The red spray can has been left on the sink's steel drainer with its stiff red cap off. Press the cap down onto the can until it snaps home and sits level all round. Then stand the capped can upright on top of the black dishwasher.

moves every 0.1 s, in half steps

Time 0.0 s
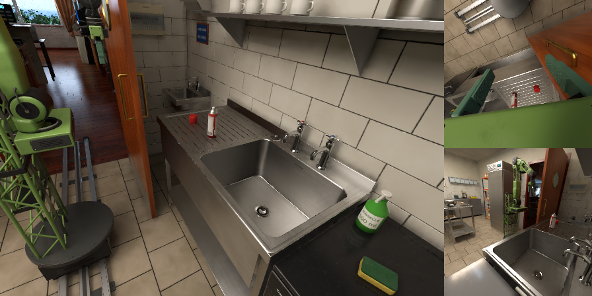C531 R358552517500600500457500590104e269428476

hold
B500495502
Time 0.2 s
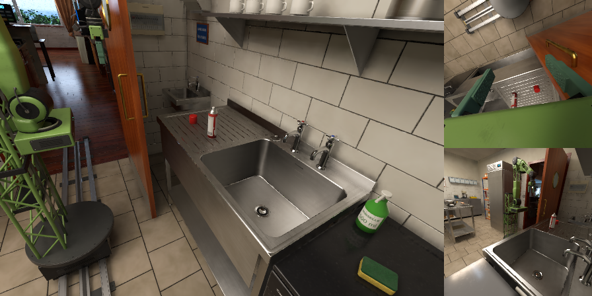C531 R358552517500600500457500590104e269428476

B500483507
B500468513
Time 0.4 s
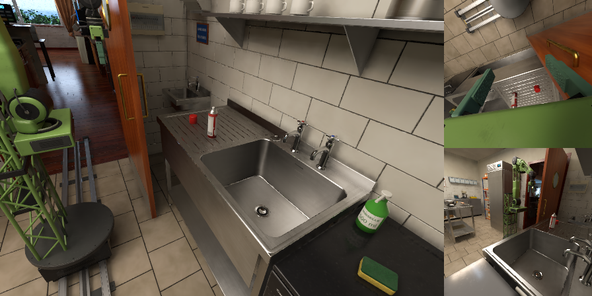C531 R360552514500600499456500590104e270428474

B500456517
B499453519
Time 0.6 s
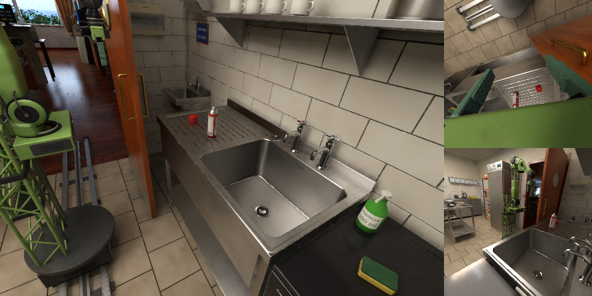C531 R364552508500600499454500589104e275428466

B499459517
B499471512
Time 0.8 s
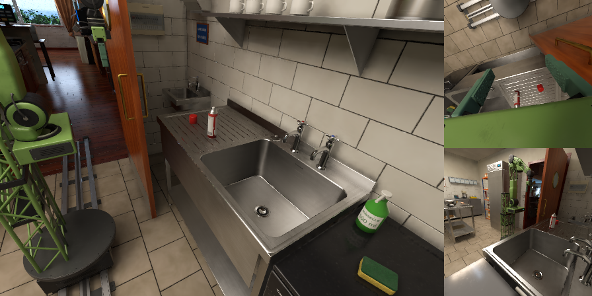C531 R368552503500600500452500587104e280428458

B499487506
hold
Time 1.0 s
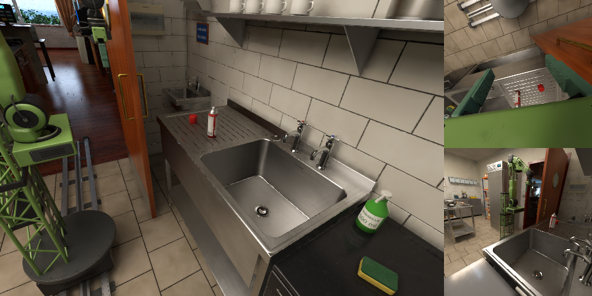C531 R369552501500600500451500587104e282428455

hold
hold
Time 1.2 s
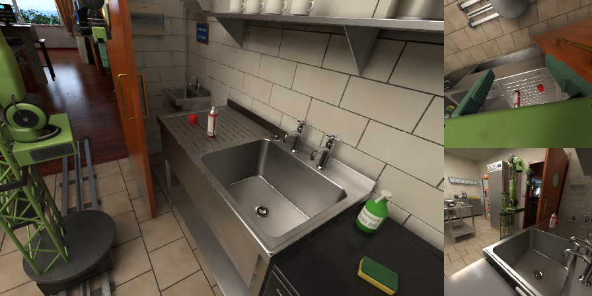C531 R368552502500600500451500587104e282428455

hold
hold
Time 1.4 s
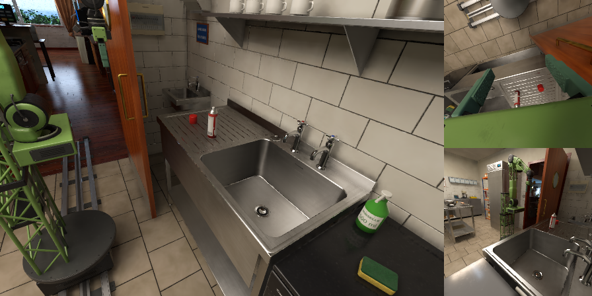C531 R368552502500600500451500587104e282428455

R515512513
R530526526
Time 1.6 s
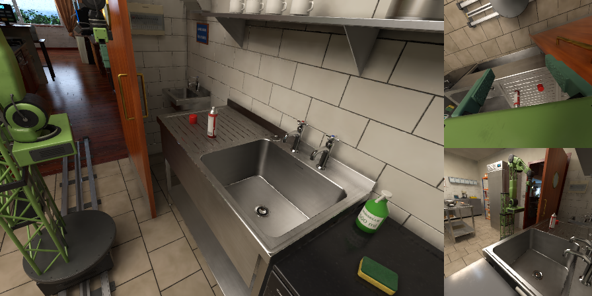C531 R370553504500600500451500587104e284427456

R549540544
R560548552
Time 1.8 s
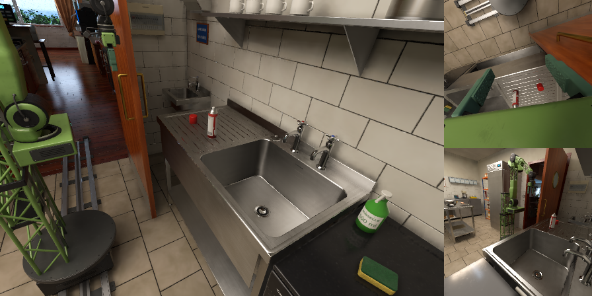C531 R376558509500600499451500587104e292427461

R568556559
R570558561
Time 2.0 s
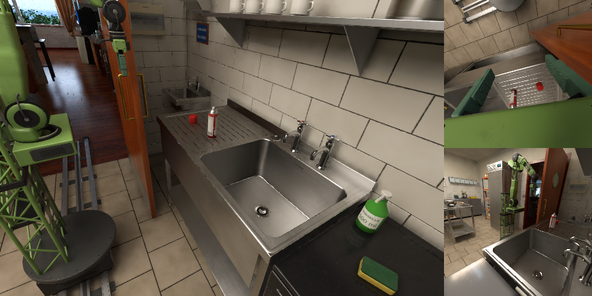C531 R384565515499600499451500587104e304427468

R568556561
R568556561
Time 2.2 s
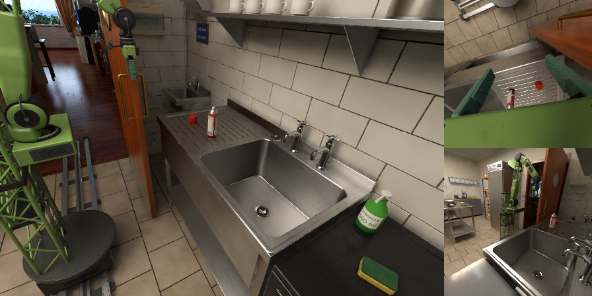C531 R391571522499600499451500587104e316429475

R570558561
R570556561
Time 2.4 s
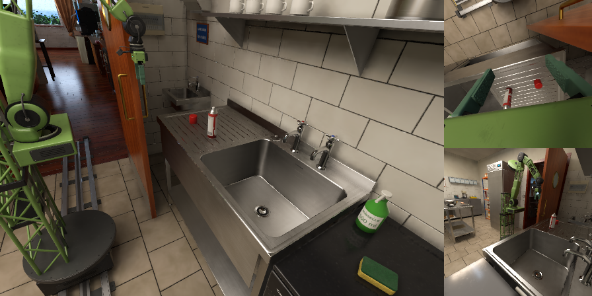C531 R399577529499600499451500587104e327431483

R570556561
R570556561
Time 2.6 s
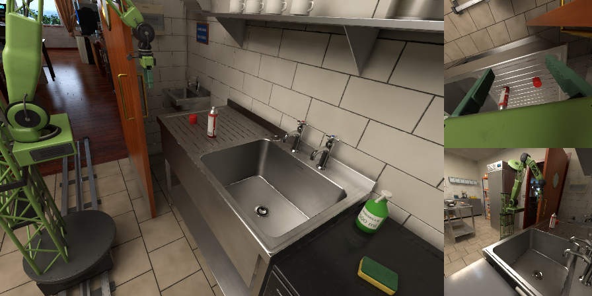C531 R405582534499600499451500587104e338435490

R570556559
R570556561
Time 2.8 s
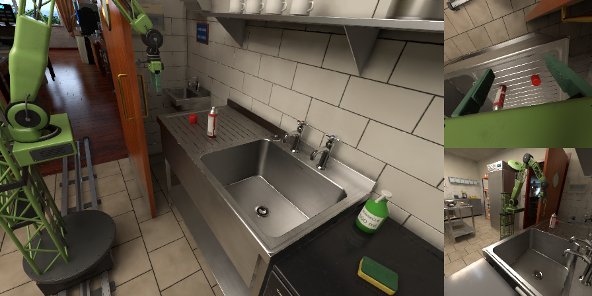C531 R414590542499600499451500587104e348439497

R570556561
R570556561
